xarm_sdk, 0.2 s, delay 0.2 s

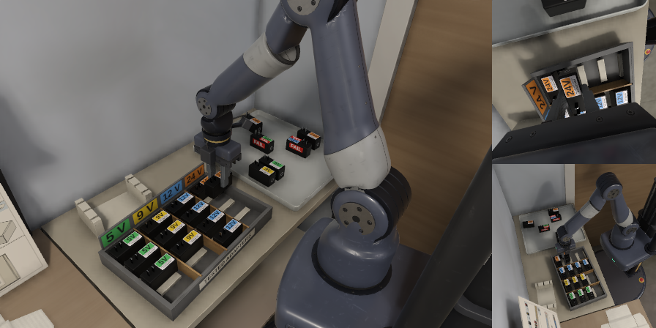R 427 -75 97, -1 0 -100, -99 16 1, 31. Base. Camera 53 535 705, 35 -71 -62, -89 -46 3
arm.set_servo_cartesian([426.9, -75.5, 96.9, 179.6, 0.0, -99.3])
arm.set_gripper_position(240)
base.move(0.0, 0.0, 0.0)

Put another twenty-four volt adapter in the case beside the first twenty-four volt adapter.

arm.set_servo_cartesian([428.9, -74.6, 58.5, 179.6, -0.1, -99.2])
arm.set_gripper_position(170)
base.move(-0.1, 0.1, 0.0)
